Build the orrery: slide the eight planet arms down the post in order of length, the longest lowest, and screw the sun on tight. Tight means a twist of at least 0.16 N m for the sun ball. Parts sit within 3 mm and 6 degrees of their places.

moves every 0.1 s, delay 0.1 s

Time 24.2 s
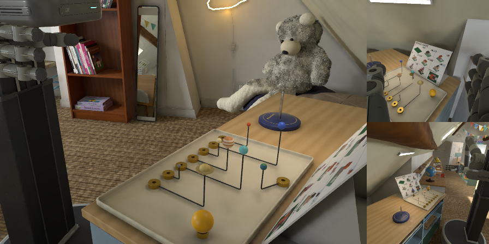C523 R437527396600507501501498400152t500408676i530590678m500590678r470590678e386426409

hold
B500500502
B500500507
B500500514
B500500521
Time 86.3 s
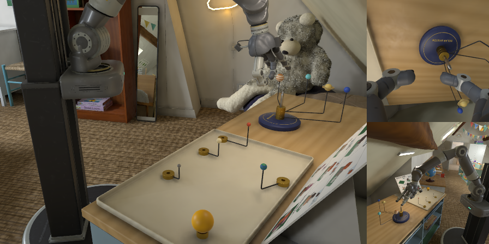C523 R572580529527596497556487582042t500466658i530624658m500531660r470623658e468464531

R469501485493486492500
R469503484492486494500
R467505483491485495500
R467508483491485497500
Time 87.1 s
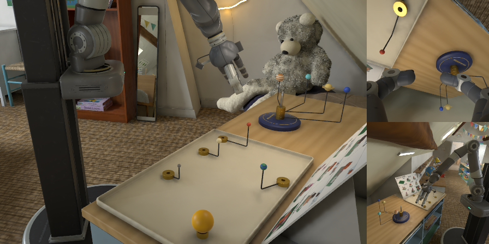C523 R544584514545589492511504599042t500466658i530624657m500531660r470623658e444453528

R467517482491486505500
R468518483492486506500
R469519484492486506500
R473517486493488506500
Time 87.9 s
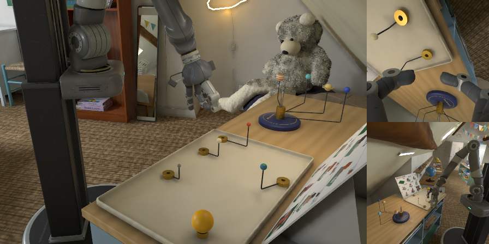C523 R520598501537592488471524593042t500466658i530624657m500531660r470623658e440452524

hold
hold
R506509497502500506500
R512518496504500511500
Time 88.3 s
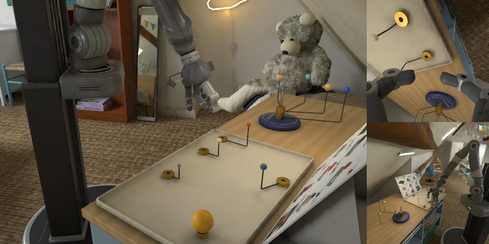C523 R519598501537592488471524592042t500466658i530624657m500531660r470623658e440452524

R516525495506500514500
R516526495506500516500
R517528495506500516500
R516529495506500515500
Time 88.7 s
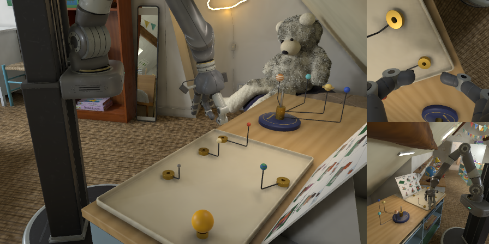C523 R525608499517598495467511594042t500466658i530624657m500531660r470623658e454461510

R511529496504500511500
R506526498502500506500
R502519499
R501513499500500500500
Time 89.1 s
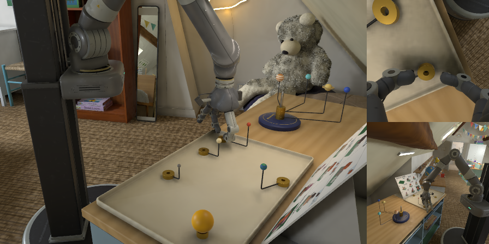C523 R530621498500600502466498594042t500466658i530624657m500531660r470623658e469474501

R500506500
R500502501m500500501
hold
Rt500499501
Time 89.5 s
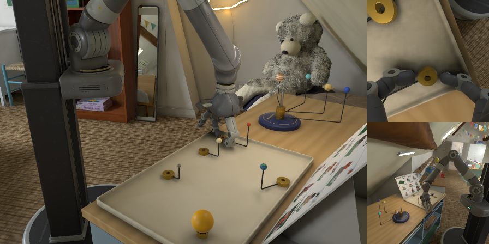C523 R530624497500600501466499594041t500467657i530624657m500531659r470623658e471476500

Rt500504501m500496501
Rt500512501m500489501
Rm500488500
Rt500502499i500499501m500497498r500501499
Rt500504497i500494505m500490494r500498502
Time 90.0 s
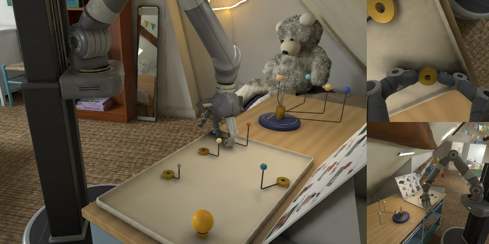C523 R530623498500600501466499594029t500473658i530624657m500526661r470623658e471475501

Rt500508495i500493506m500483490r500494505
R499501501t500510496i500492506m500482491r500491507
R499495501500501500500t500512496i500492506m500481492r500491507
R500487501500503500500i500492506r500494504
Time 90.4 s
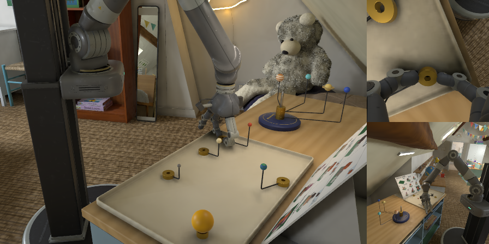C523 R530624498500600501466499594028t500473656i530618663m500524658r470616665e471476501

R501476501500508500500i500492505m500481492r500497502e490487510
R503467502500512501500t500512495i500492505e487483514
R509464506500515501500i500492505e488484516
R515465510500517500500i500492505e493488517
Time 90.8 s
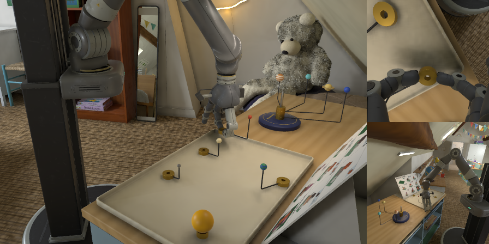C523 R531614498500600501477499597027t500473657i530608669m500524659r470606672e467470505

R522468514500518500500i500492504r500502499
R528472519500518501500
R533476523500517501500i500495502
R537479525499517500500
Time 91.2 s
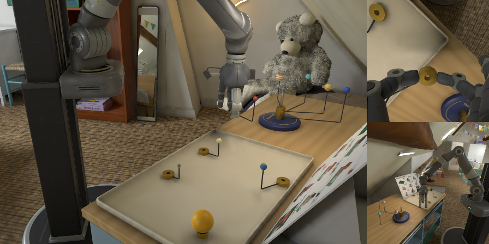C523 R540600504500600501504499600027t500473657i530598675m500524659r470607671e466466512

R539480525499517500500
R540480526500517500500
R540480526500518500500
R539480527499517499500
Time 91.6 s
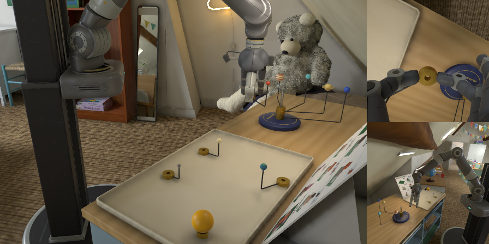C523 R557590516499600501531500595027t500473657i530596676m500524659r470608671e473470519

R539481526499517499500
R540481526500517500500
R540484525500517500500
R539489526499517499500
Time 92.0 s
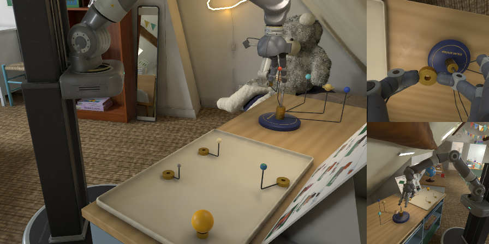C523 R575582528499600500556501583027t500473657i530596676m500524659r470608671e483477527

R534503523499515499500
R527517518500512499500
R516524509500507499500
R505521503
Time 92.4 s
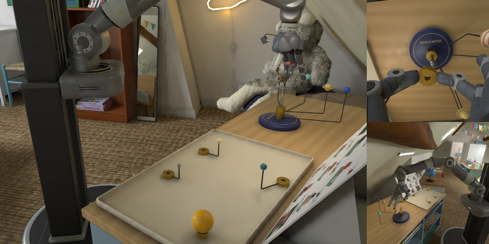C523 R590583538499600499573501568027t500473657i530596676m500524659r470608671e494490534

R500511499
R500503499
hold
hold
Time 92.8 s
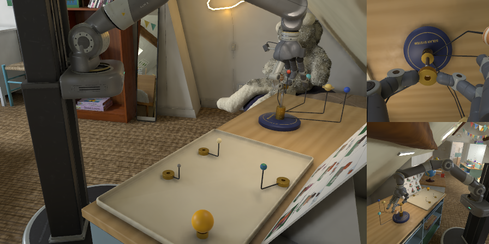C523 R591589539500600499575501566027t500473657i530596676m500524659r470608671e496493535

R500505499
R499510498
R499511499
R500510500
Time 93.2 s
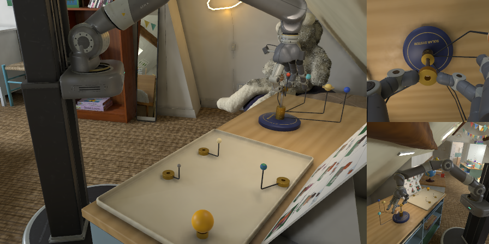C523 R591591538500600499575501567027t500473657i530596676m500524659r470608671e497493535

R500512500
R500516500
R500523500
R500529500
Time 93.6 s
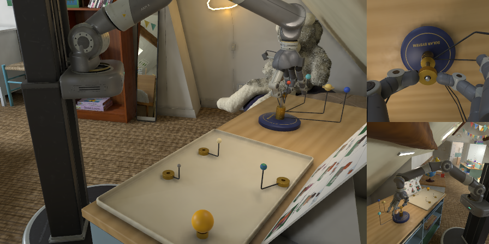C523 R591598538500600499575501567027t500473657i530596676m500524659r470608671e498495534

R500526500
R500517500
R500507500
hold
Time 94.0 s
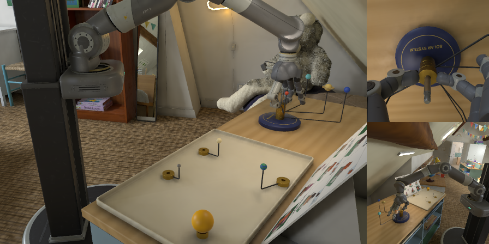C523 R591607538500600499575501567027t500473657i530596676m500524659r470608671e500500534

hold
Rt500509496m500485494
R500500500t500503499m500495499
R500499500t500499500m500501500
R500497500t500498500m500502500
R500487500t500497500m500502500
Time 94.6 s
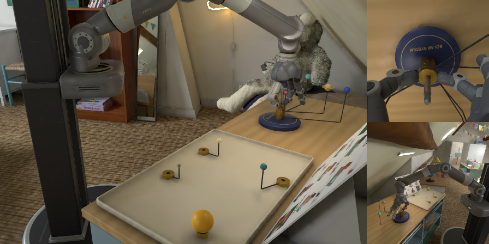C523 R591607538500600499575501567030t500472658i530596676m500526660r470608671e500500534

R500474499t500496500m500503499
R498461495499500498500t500495500i500514493m500505500r500508494
R495454490499499497500i500517491
R490455479498498494500i500516490r500509493
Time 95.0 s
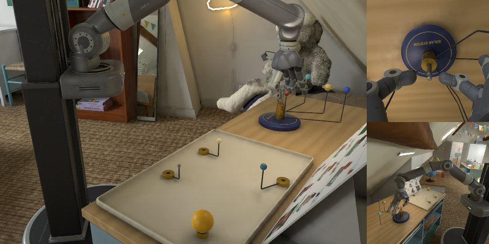C523 R591594537502600498574499567038t500468657i530603672m500530660r470611668e497494534

R486463469497497491500i500514490r500510492
R481474460496496488500i500512490r500509493
R479485455495495486500i500509493
R478493452494495486500i500505496
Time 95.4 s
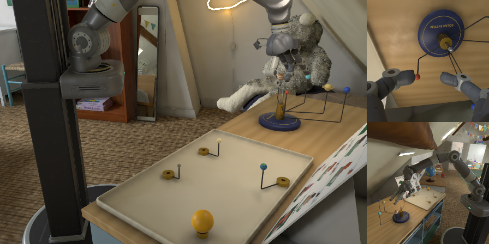C523 R584580522518598494570491571042t500466657i530621660m500531660r470623659e482476529

R478498451494496486500r500502498
R478501451493496488500
R478504452493495490500
R479507452493496492500r500503497
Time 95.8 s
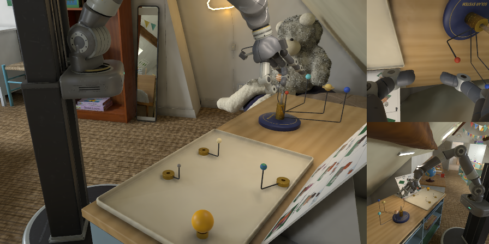C523 R575579500538591487562485577042t500466657i530625657m500531660r470622659e467464523

R480510452493496494500
R480512452494496497500
R480514452494497498500
R481516453493497499500
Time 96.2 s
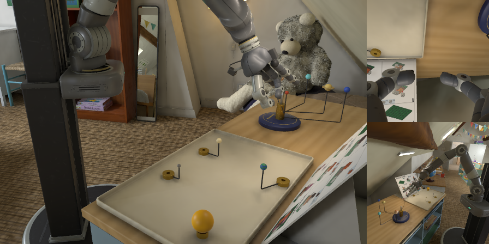C523 R565584475547586480555489583042t500466657i530624657m500531660r470622659e460463513

R481518455493497501500
R481519454494498502500
R481520454494498503500
R482519456494498503500
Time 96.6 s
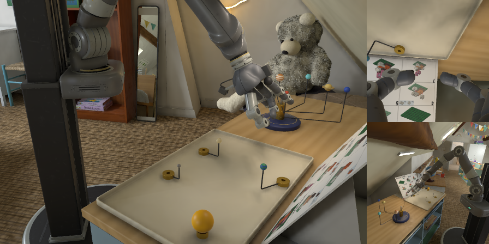C523 R557593455546585474552499586042t500466657i530624657m500531660r470622659e460466504

R484518460494498503500
R487515468495498503500
R491510479497499502500
R495505489
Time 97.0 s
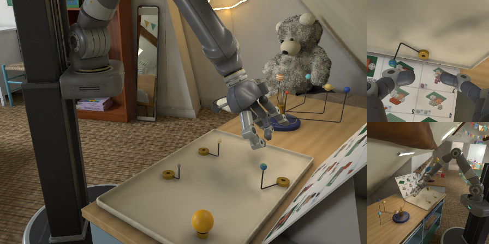C523 R551599441543585470549506587042t500466657i530624657m500531660r470622659e462470499

hold
hold
hold
hold
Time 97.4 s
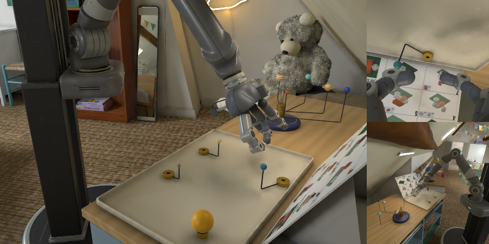C523 R550600439543585469549507587042t500466657i530624657m500531660r470622659e462471497

R506501496504500505500
R511503493508500511500
R513504490510500513500
R514503491510499513500
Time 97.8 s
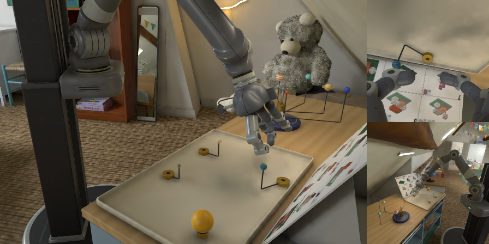C523 R554601437531592478548505587042t500466657i530624657m500531660r470622659e463477489

R514503490510500513500
R514505490510500513500
R513506492510500513500
R512506492510500512500
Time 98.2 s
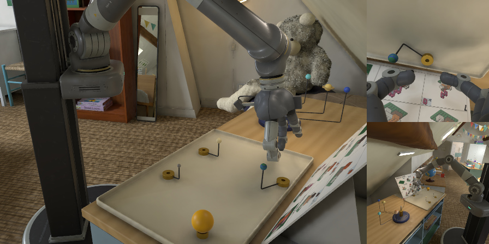C523 R559603433514599491547501588042t500466657i530624657m500531660r470622659e470488483

R510512494508500509500
R507521496505501506500
R503526497502501504500
R501528499
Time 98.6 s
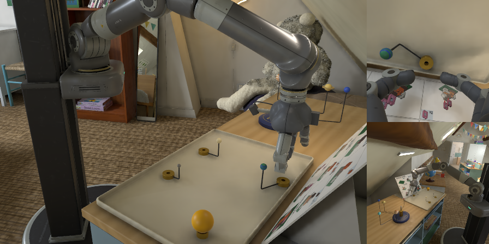C523 R563610431501600502547498588042t500466657i530624657m500531660r470622659e481507479

R500526500
R500524500
R500519500
R500514500
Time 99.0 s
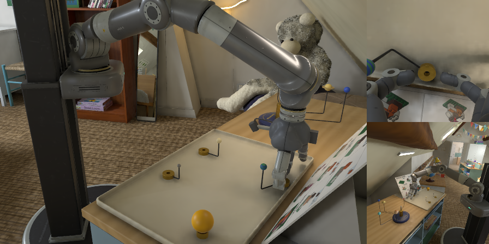C523 R563622431500600502547498588042t500466657i530624657m500531660r470622659e484515477

R500506500
hold
Rt500500501
hold
Rt500503501m500498501r500503497
Rt500511501m500490501
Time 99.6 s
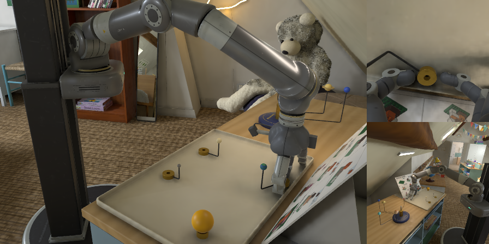C523 R563623431501600501548499588042t500466657i530624657m500531660r470622659e484516477

Rt500512500m500488500
Rt500501500m500498499r500503497
Rt500502497i500497502m500493495r500500499
Rt500507495i500494505m500485491r500497503
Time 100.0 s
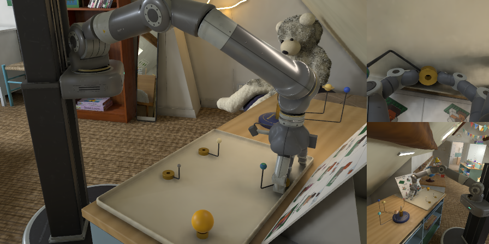C523 R563623431501600501548499588030t500473658i530624657m500526660r470621660e484516477

Rt500510495i500493506m500482490r500494505
R499496500t500512495i500492506m500481492r500492506
R499488500t500512496i500492506r500491507
R501476504500502500500i500492506r500492505
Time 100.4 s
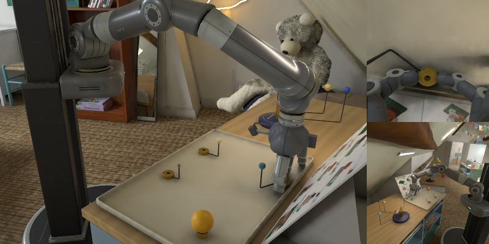C523 R563622431501600502547498588027t500473657i530614666m500524659r470613667e484515477

R504466511500506500500i500492505r500495503
R506464521500511500500t500512495i500492505r500496503
R508468529500515501500i500493504r500493504
R509473533500518501500i500493504r500495503
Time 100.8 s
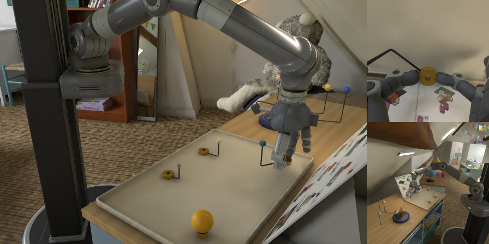C523 R564609438501600501558498581027t500474657i530606671m500524659r470608670e483507481

R509477534500518501500i500494503r500499501
R508479534501518501500i500495502r500498501
R509480533501518500500i500496502r500499500
R509480533500518500500i500496502r500501499
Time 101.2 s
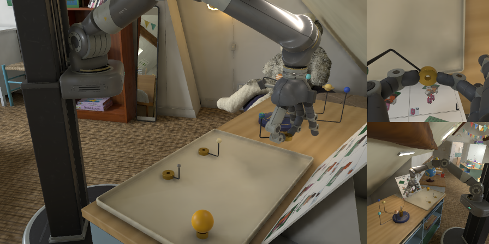C523 R568599453501600501579499562027t500474657i530598675m500524659r470603673e484497490

R509480533500517501500r500499500
R509481533501517501500r500496502
R509482533501518501500
R508483533500518501500i500499500r500496502
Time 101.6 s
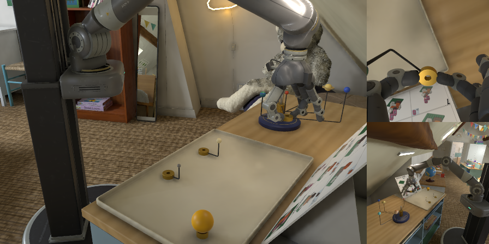C523 R572590468501600501593499538027t500474657i530596676m500524659r470601674e485490500

R509486534500517500500
R509487534501517500500
R509488533501518500500r500498501e502495516
R509490533500518500500e502495516
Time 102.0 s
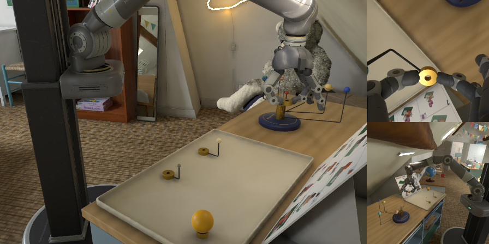C523 R576584483501600502599499511027t500474657i530594676m500524659r470598675e486486509

R509491533500518501500
R509493533500518501500
R509496533500517500500
R509497534500517500500
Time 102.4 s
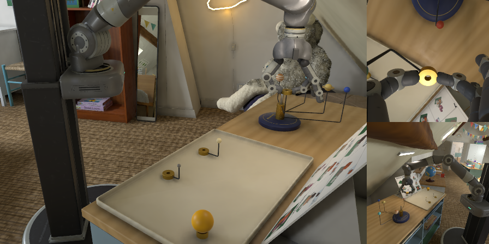C523 R581580499500600501598500479027t500474657i530594676m500524659r470597676e487484519

R509497533500518500500
R509499533501518500500
R508500533501518500500
R509500533500518500500
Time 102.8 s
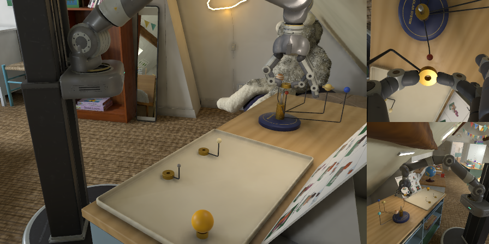C523 R584580512500600501590500456027t500474657i530594676m500524659r470597676e489485525

R509499534500517500500
R509500533500517500500
R509502533500518500500
R509507532500517500500
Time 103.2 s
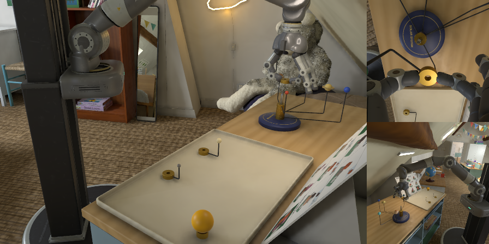C523 R589580529501600501571500430027t500474657i530594676m500524659r470597676e493488536

R508514530500516500500
R505517520500511500500
R502518509
R501512502501501500500
